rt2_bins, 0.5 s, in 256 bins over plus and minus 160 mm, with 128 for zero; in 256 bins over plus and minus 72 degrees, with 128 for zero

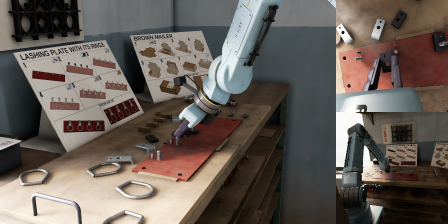R 612 -36 888, 62 0 -78, 0 -100 1, 24. Base. Camera 256 816 1187, 41 -87 -26, -91 -42 -2

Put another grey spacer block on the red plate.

0 144 114 124 128 129 128 255 128 128 128
